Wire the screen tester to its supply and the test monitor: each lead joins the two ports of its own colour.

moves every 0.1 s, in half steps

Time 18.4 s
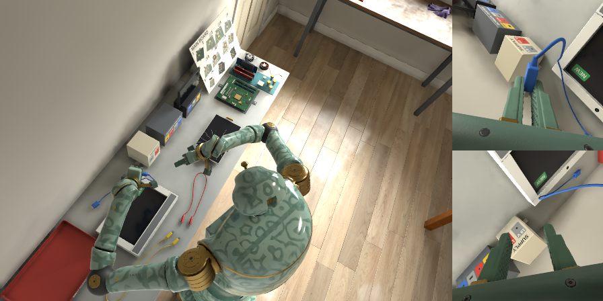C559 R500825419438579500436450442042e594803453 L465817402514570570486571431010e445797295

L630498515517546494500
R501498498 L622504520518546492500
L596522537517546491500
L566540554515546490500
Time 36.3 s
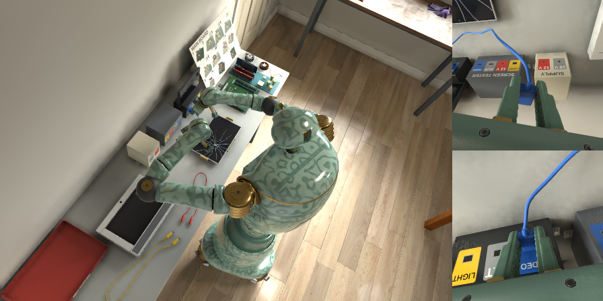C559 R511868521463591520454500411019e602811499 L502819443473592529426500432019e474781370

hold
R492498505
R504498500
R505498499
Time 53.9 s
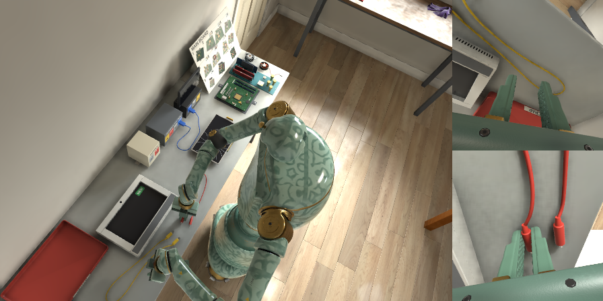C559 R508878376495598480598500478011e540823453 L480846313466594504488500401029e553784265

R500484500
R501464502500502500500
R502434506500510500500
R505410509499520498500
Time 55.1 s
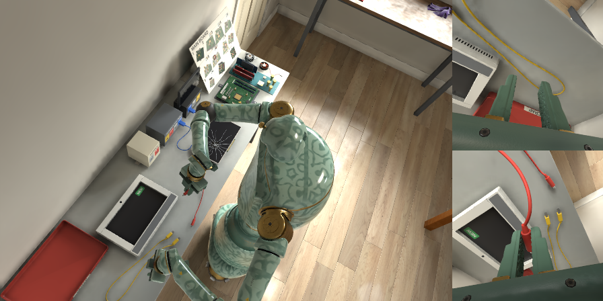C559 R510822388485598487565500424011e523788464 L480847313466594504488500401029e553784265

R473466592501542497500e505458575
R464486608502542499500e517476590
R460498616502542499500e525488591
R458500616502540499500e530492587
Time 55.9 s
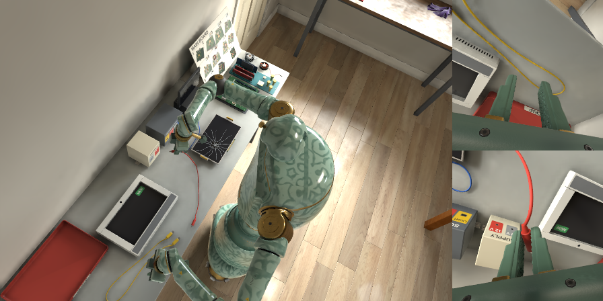C559 R494823434482598498509499400011e535783498 L480846313466594504488500401029e553784265

R478570578502540499500
R485590567500542500500
R488600562500540500500
R490602561500540500500
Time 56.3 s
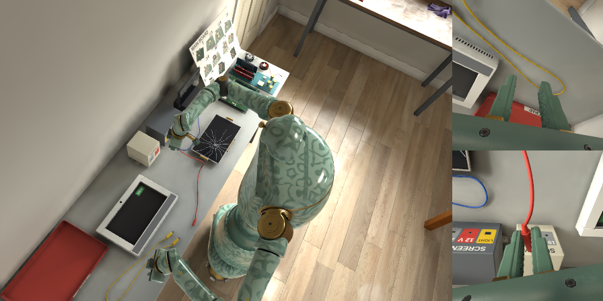C559 R490842449483599503479500402011e542792504 L480847313466594504488500401029e553784265

R489598559503540501500
R489592555503536501500e528550507
R492570543500526500500
R495546527500518500500
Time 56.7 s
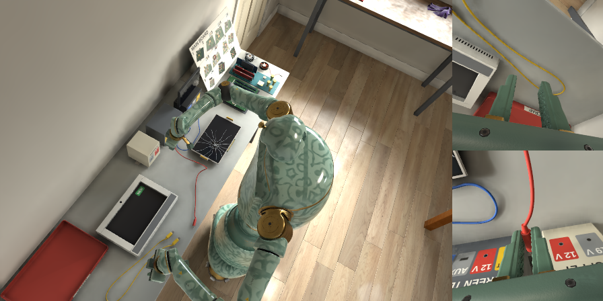C559 R488860460485599508456500410011e548802506 L480847313466594504488500401029e553784265

R498520511501510502500
hold
hold
hold
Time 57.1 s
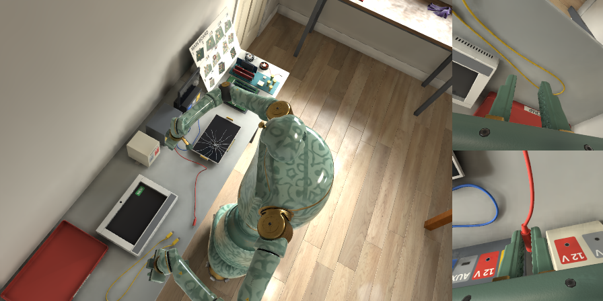C559 R488862460484598508454500411011e548803506 L480846313466594504488500401029e553784265

hold
R496502495
R492506488
R486512477
R479516469
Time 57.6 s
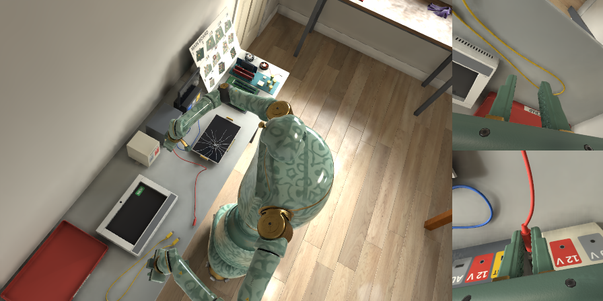C559 R486863458485598508454500411011e546804503 L480846313466594504488500401029e553784265

R474520467501500502500
R474518467
R476514474499500503500
R480510484
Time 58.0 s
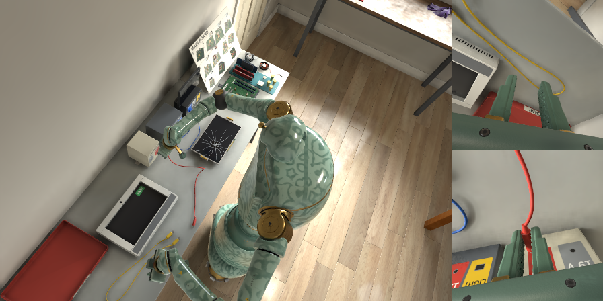C559 R481867451484598508454500411011e542806496 L480847313466594504488500401029e553784265

R487504494
R494500500
hold
hold
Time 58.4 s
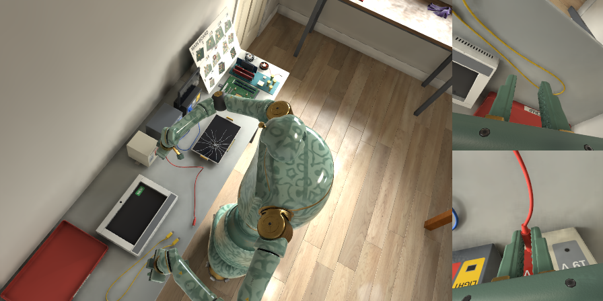C559 R479868450483598508454499411011e541807494 L480847313466594504488500401029e553784265

hold
R499500503
R497498503
R491498505
R486498507
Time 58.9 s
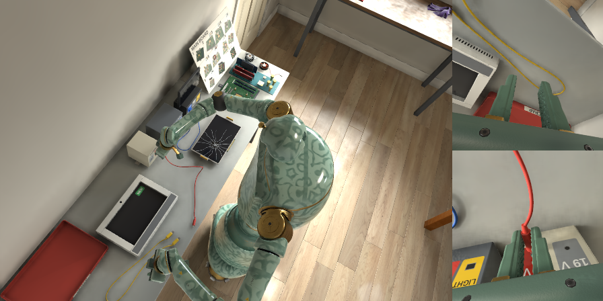C559 R478868451484598508454500411011e541806494 L480847313466594504488500401029e553784265

R482498509
R479498512
R477498514
R479498514
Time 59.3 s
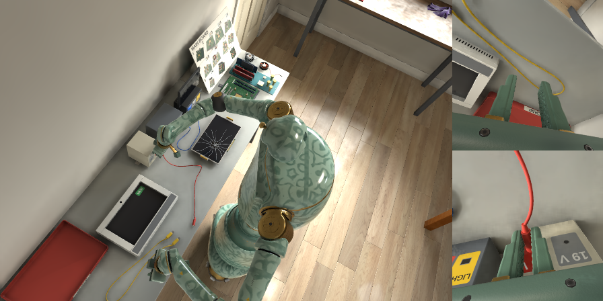C559 R475868452485599507454500411011e540806493 L480846313466594504488500401029e553784265

hold
hold
hold
R494500506
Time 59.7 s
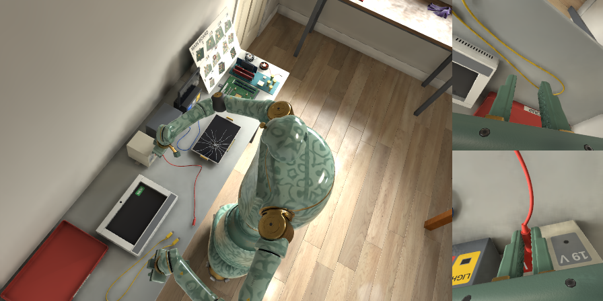C559 R475868452486599507454500411011e539806492 L480846313466594504488500401029e553784265

R503500501
R504500501
hold
hold
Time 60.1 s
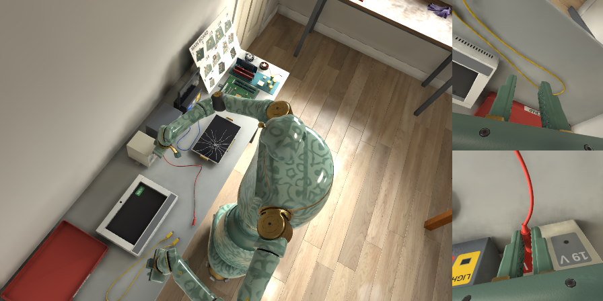C559 R475868452483598508454499411011e540806494 L480847313466594504488500401029e553784265

hold
R501498502
hold
R499498503
R497498503500500500510
R499498503500500500505
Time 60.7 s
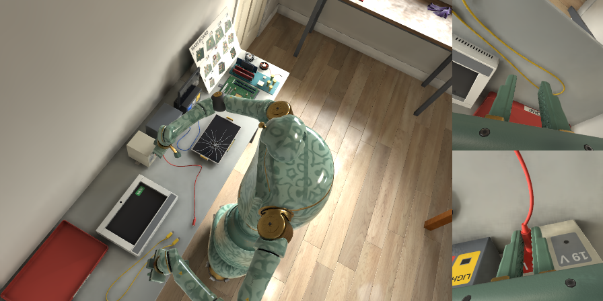C559 R475868452484598508454499411021e540806493 L480846313466594504488500401029e553784265

R503500501
R504496499500500500505
R506488498
R509470495
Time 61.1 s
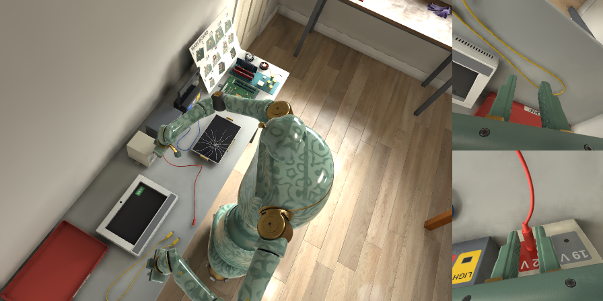C559 R476867452484598508454499411021e540806494 L480847313466594504488500401029e553784265

R516458486500496500500
R525456468500484500500
R536464451500470500504
R544478432500456500500
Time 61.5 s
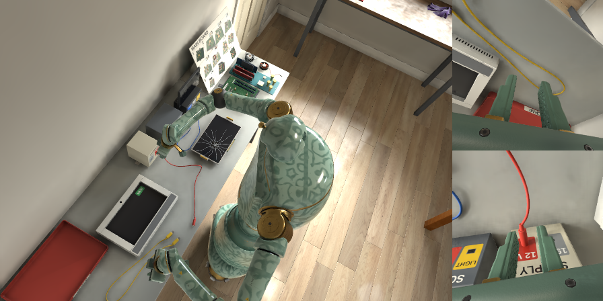C559 R481858446482598506465499406025e540803496 L480847313466594504488500401029e553784265

R548492420502446499500
R551500414500444500500
R552500412500442500504
R552500412500442500500
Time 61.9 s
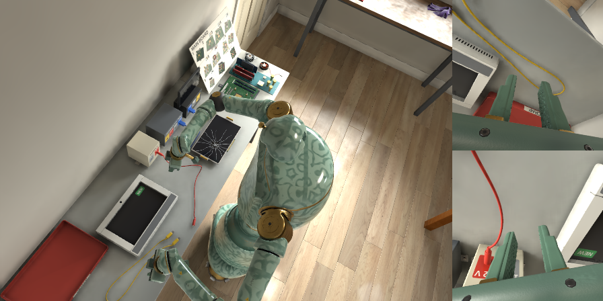C559 R491857428481598499505500400029e538805491 L480847313466594504488500401029e553784265

R552498412498442501500
R552498412498442501500
R552498412500444500505
R552498414500444500500
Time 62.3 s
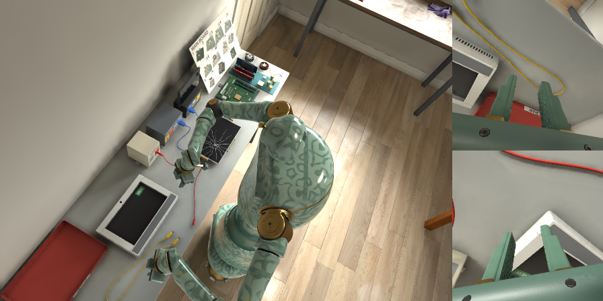C559 R502857409483598491547500412034e535808482 L480846313466594504488500401029e553784265

R552498414498444501500
R554498413498442501500
R554500413498442501504
R552504418500444500500e499518437
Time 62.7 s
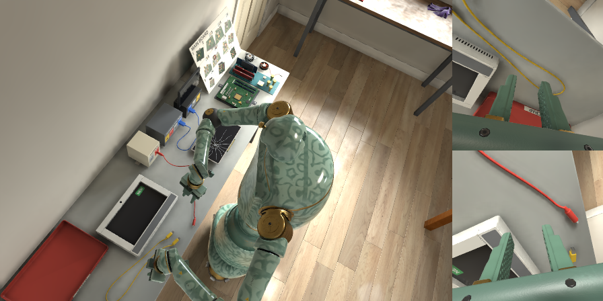C559 R514857390488598484580500439038e533810470 L480846313466594504488500401029e553784265

R547508422500444500500
R534526439498446501500
R519542457498450501500
R508544476498462501500
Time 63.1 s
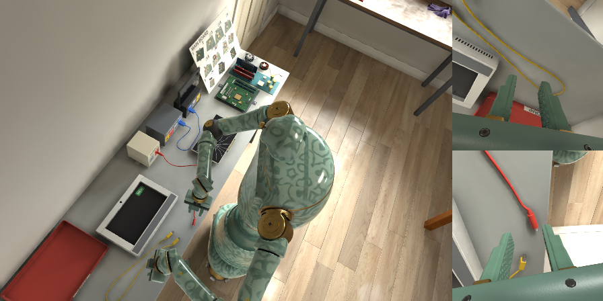C559 R521863377495598481597500475038e534815459 L480847313466594504488500401029e553784265

R503534490498476501500
R499518498498488501500
hold
hold
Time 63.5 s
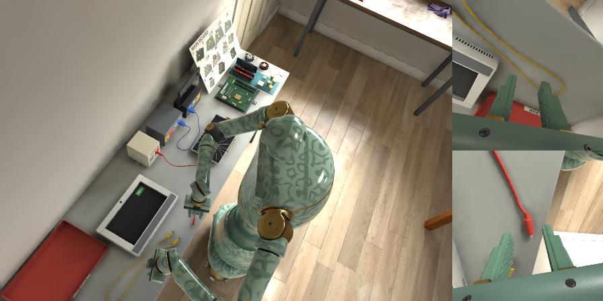C559 R521867375497598479599500487038e536818458 L480846313466594504488500401029e553784265

hold
R501508497500504500494
R502518493500506500486
R500528489500508500500
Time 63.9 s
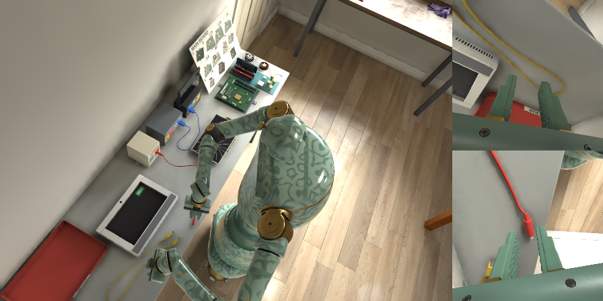C559 R521869375497598479599500485024e537819457 L480847313466594504488500401029e553784265

R499536490500508500500
R501536491
R500530494
R501522496
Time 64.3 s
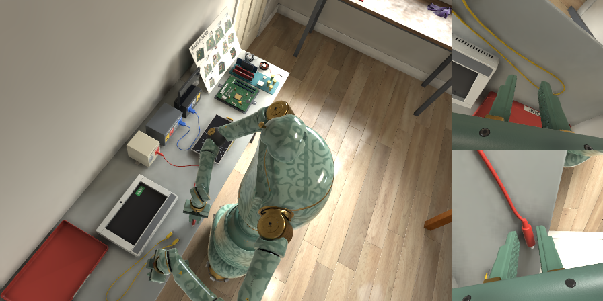C559 R521877373496598479598500481024e539822454 L480847313466594504488500401029e553784265

R501514497
R500506500
R500504500
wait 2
R500504500500500500489
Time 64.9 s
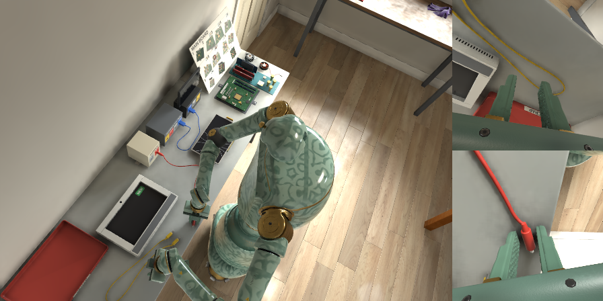C559 R521878372496598479598500481024e540822454 L480846313466594504488500401029e553784265

R500502500500500500476
hold
R500500500
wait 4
R500496500
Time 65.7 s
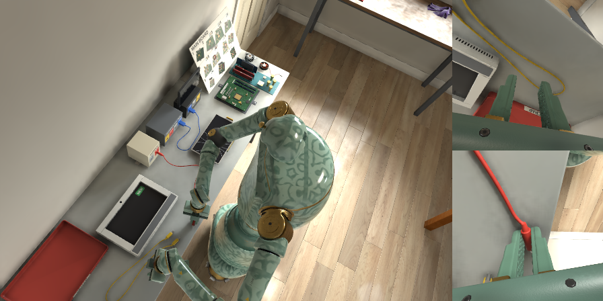C559 R521878372496598480598500481011e540822454 L480846313466594504488500401029e553784265

R501490502
R501468502500502500500
R501444504500506500500
R505418509502516499500
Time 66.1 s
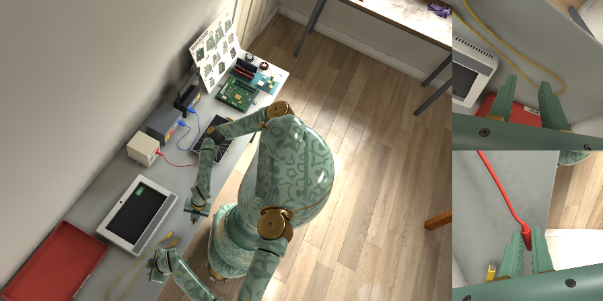C559 R521869373495598479598500478011e538820455 L480847313466594504488500401029e553784265

R507398514501524497500
R509386518501530497500
R509382520502534499500
R510380522502534499500e459412510
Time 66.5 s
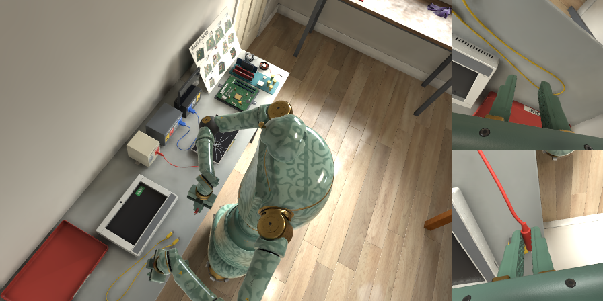C559 R523845377490598482590501456011e529806458 L480847313466594504488500401029e553784265

R510382522501534497500e463404511
R508388529501536497500e469396513
R505400539502536499500e477398525
R497428563502536499500e491422552
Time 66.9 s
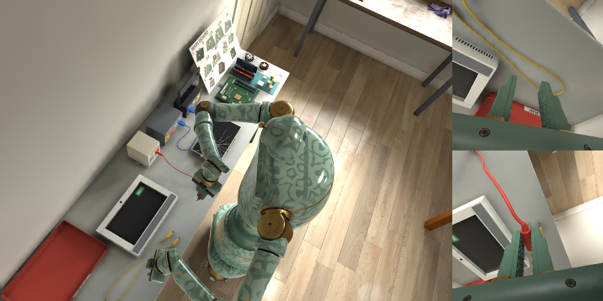C559 R524823384486598485576500435011e523785462 L480847313466594504488500401029e553784265

R486458588501536497500
R478480607501536497500
R473494617501534497500e530486608
R472500620502534499500e540496609
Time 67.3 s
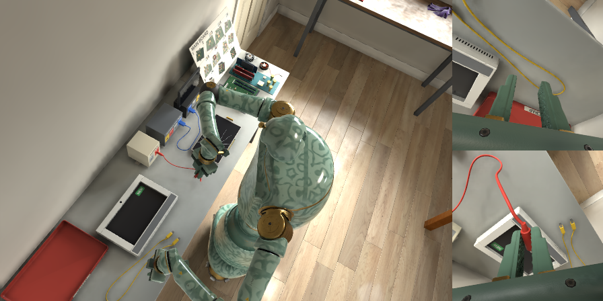C559 R519819407484598489557500418011e526778482 L480847313466594504488500401029e553784265

R475500621502536499500e550496605
R475500623502536499500e559496600
R475502621501536497500e563498595
R473502624501536497500e569498588
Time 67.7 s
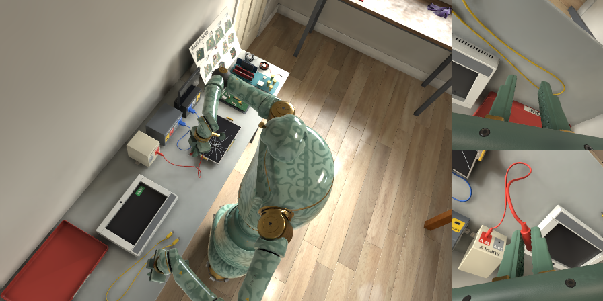C559 R513819433482598493533499406011e538777503 L480847313466594504488500401029e553784265

R473500624502536499500e571498577
R475500621502536499500
R476506619500536500500
R478524607500536500500
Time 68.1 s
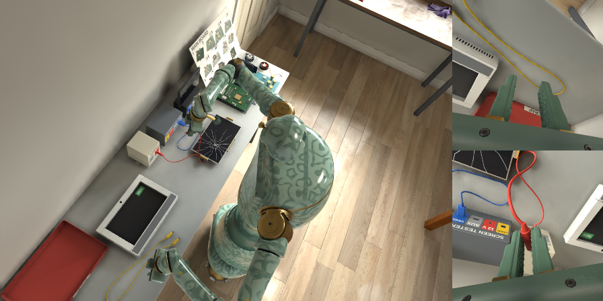C559 R508820458482598498507499400011e554777519 L480846313466594504488500401029e553784265

R483546595502536499500
R486572581502536499500
R490590567502534499500
R492600562502534499500
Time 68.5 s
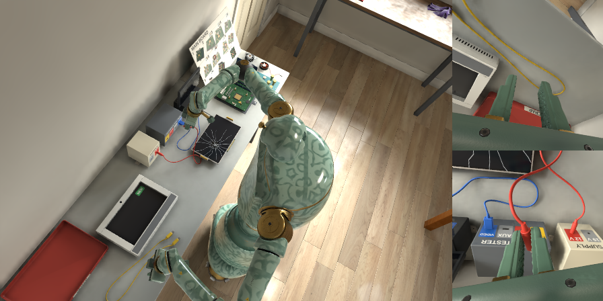C559 R505837475483599503481500402011e564783524 L480847313466594504488500401029e553784265

R494600561501534502500
R495600559501532502500
R494592555500530500500
R496570542500524500500
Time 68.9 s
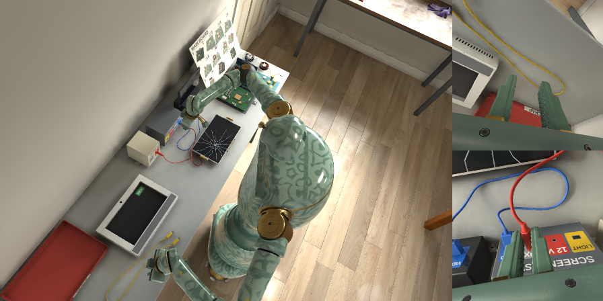C559 R504857487485599507459500409011e570790525 L480846313466594504488500401029e553784265

R499546526501516502500
R500522513501508502500
hold
hold
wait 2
